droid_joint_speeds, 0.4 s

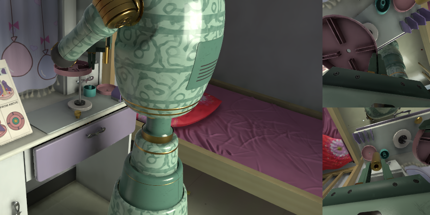R joints 57 35 -57 103 111 -132 105, 451 -181 259, 0 0 -100, 2 100 0, 29. L joints 49 2 -62 90 98 -141 77, 393 -29 213, -1 0 -100, -72 -69 1, 2. Torso joints 425. Base. Camera -647 1036 752, 48 -77 -43, -82 -57 11

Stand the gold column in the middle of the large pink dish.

[0.07, 0.06, -0.01, 0.04, 0.12, -0.04, 0.04, 0.79, -0.03, -0.27, -0.01, -0.34, -0.30, 0.18, -0.19, 1.00, 0.000, 0.000, 0.000, 0.000]
